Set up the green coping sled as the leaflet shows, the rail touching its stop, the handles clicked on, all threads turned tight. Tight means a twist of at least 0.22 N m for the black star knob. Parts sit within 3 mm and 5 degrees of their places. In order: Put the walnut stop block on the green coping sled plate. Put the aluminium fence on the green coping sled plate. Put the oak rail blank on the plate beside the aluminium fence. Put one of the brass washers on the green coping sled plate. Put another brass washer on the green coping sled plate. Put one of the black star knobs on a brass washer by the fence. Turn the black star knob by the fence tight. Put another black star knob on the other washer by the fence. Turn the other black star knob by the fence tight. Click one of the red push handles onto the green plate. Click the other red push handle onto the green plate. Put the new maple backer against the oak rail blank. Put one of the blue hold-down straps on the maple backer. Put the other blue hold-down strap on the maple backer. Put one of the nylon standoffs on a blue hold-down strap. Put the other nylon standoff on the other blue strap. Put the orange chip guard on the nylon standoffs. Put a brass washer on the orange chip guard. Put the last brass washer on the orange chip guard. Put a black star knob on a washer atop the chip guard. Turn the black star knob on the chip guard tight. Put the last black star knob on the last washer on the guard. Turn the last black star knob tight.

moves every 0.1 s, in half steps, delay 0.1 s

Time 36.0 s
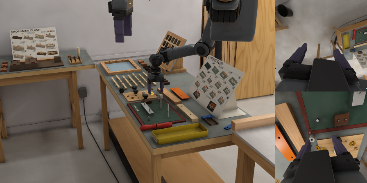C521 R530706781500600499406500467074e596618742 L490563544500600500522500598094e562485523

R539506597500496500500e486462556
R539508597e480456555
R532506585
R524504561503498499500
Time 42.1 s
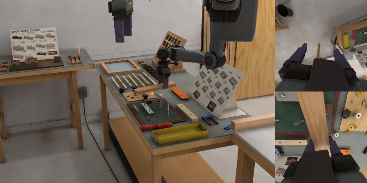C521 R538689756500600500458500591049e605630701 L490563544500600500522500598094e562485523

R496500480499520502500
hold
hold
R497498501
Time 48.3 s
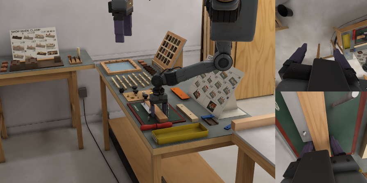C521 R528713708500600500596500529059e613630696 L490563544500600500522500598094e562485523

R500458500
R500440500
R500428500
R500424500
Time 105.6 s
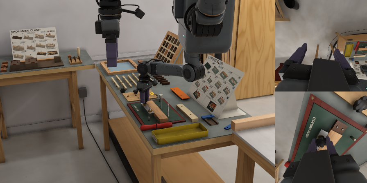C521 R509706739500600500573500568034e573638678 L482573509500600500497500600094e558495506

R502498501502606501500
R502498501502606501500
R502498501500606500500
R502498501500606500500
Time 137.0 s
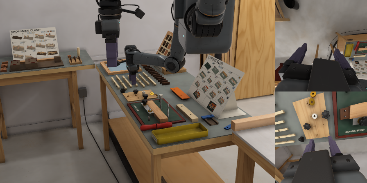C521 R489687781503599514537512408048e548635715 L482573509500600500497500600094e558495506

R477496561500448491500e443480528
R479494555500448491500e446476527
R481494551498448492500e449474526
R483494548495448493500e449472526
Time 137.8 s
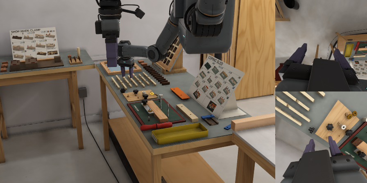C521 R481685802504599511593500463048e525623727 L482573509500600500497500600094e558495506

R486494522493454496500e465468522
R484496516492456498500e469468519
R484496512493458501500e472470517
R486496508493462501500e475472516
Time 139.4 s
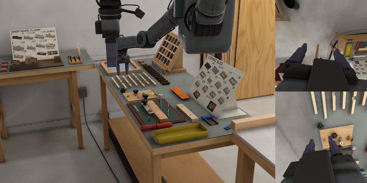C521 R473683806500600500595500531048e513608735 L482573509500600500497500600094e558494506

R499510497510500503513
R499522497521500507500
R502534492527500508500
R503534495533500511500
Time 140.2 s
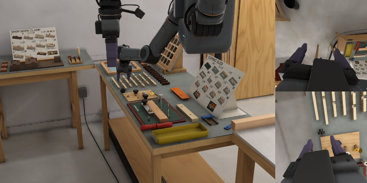C521 R474695805488592538595500531061e518626708 L482573509500600500497500600094e558494506

R503532495535500511500e516524426
R501532494534500512500e517520436
R499528493534500512500
R499528493534500512500
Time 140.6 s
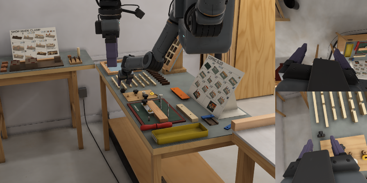C521 R475701803480578560595500531061e522631694 L482573509500600500497500600094e558495506

R499524493531498510500
R498518495523498508500
R499510497513500505500
R500504500
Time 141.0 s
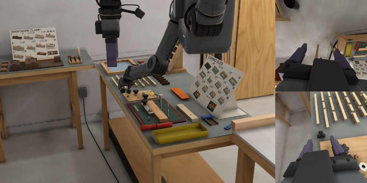C521 R475705802476565572595500531061e527633690 L482573509500600500497500600094e558495506

R500502500502500501500
hold
hold
hold
R494510510
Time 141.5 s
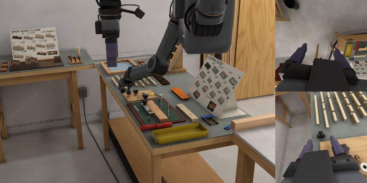C521 R475706802476564573595500531061e527633690 L482573509500600500497500600094e558495506

R489520524
R487526536
R487532539
R491526529
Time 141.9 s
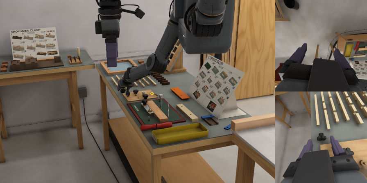C521 R473711808476564573595500531061e524631702 L482573509500600500497500600094e558495506

R494516519
hold
hold
R498500499
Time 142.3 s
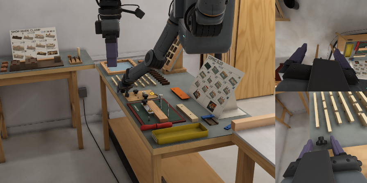C521 R471714812476564573595500531061e524629707 L482573509500600500497500600094e558495506

R500500500500500500460
R499500502500502500460
R500500500500500500460
R500498500500500500460
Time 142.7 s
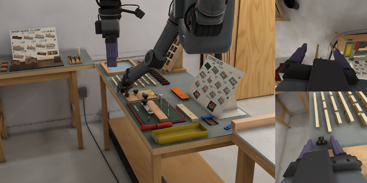C521 R471714812476564573595500531052e523629707 L482573509500600500497500600094e558495506

R500500500500500500460
R498500499500500500490
R500500500500500500490
R500500500500500500490
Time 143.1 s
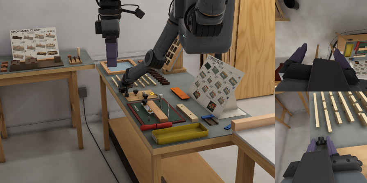C521 R471714812476564573595500531036e523629707 L482573509500600500497500600094e558495506

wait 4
R500484500
R500466500
R501450498
R502436501
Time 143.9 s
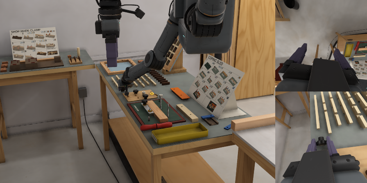C521 R471708812476564573595501531036e524631702 L482573509500600500497500600094e558495506

R500430500
R500430500e491498467
R500432500
R499430502
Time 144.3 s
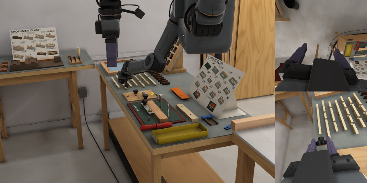C521 R471693812476564573595501531036e523631694 L482573509500600500497500600094e558494506

R499430502
R500430500
R500430500
R500434500
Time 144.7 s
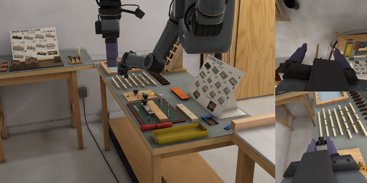C521 R471677811476564573595500531036e521630691 L482573509500600500497500600094e558494506

R499444502
R499460502
R499480502
R500494500
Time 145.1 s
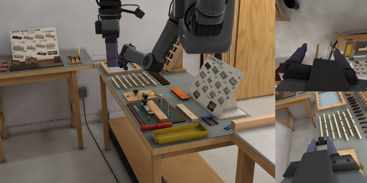C521 R471666812476564573595500531036e520630691 L482573509500600500497500600094e558494506

hold
hold
B499500499
B495504492
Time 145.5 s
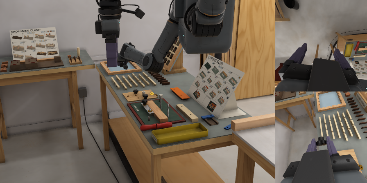C521 R472666812476564573595500531036e520630691 L482573509500600500497500600094e558494506

B488510479
B481518465
B474525452
B468531441
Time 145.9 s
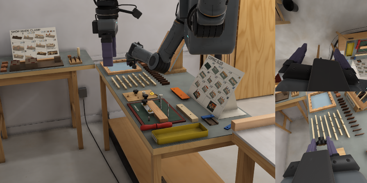C521 R498666814484564575598500521036e535630689 L479573511500600500507500600094e553494501

B464535434
B462537431
B462537430
B464536432
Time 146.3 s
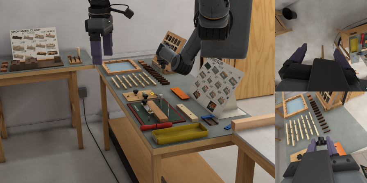C521 R555666809499564577600500500036e565630679 L473573517500600500528500596094e543494492

B467532437
B471528446
B477522458
B484515471
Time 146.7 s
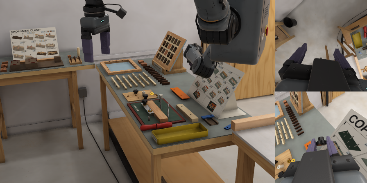C521 R600666796512564576599500483036e586630666 L469573523500600500544500590094e534494486

B492507485
hold
hold
hold
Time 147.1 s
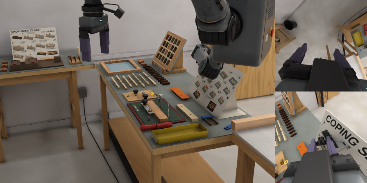C521 R606666794515564575598500481036e589630664 L468573524500600500546500589094e532494485

hold
R498500498500498500500
R488504492494490500500
R478508482488482502500
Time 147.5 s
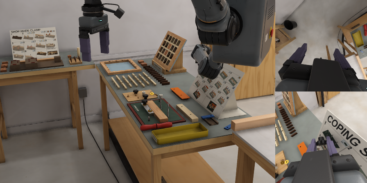C521 R604667793512565575599500484036e590630664 L468573524500600500546500589094e532494485

R470510476486474502500
R464512474484470502500
R462512472482468500500
R462510472482468498500
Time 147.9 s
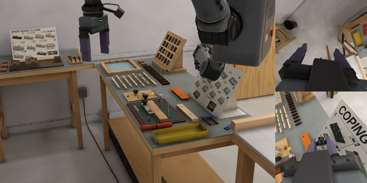C521 R597669787496574567600500506036e592631662 L468573524500600500546500589094e532494485

R464512470482468498500
R464510470482468498500
R466510470482468496500
R466510470482468494500
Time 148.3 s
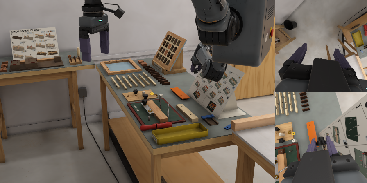C521 R589671780483583554595500530036e595632662 L468573524500600500546500589094e532494485

R466512470484468494500
R466510470484468494500
R466510468484468492500
R468510470484468490500
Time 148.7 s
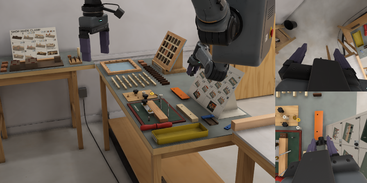C521 R582674773477590538585499552036e599633663 L468573524500600500546500589094e532494485

R468512470484468490500
R468510470486468490500
R470510470486468490500
R470510470488468488500
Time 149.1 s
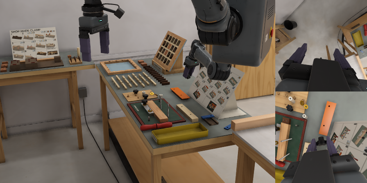C521 R575676766477595522569500572036e602634666 L468573524500600500546500589094e532494485

R470508472488468486500
R470510470488468486500
R472508470490468486500
R472510470492468484500
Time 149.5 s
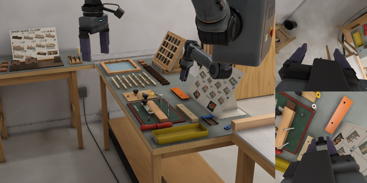C521 R568678760485598509549500587036e605633670 L468573524500600500546500589094e532494485

R472508472492468484500
R472508472492468486500
R472508474494468486500
R474508474496470484500
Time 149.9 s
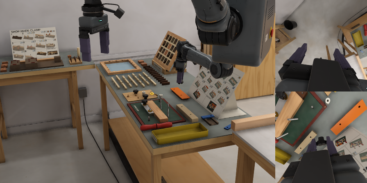C521 R562680753496600501526500596036e606632673 L468573524500600500546500589094e532494485

R484504484498482490500
hold
hold
hold
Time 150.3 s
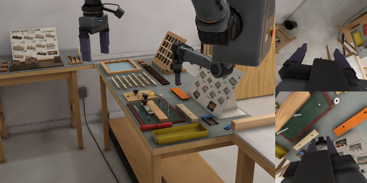C521 R560681751500600500519500598036e607632674 L468573524500600500546500589094e532494485

hold
hold
R498500500
R496500500
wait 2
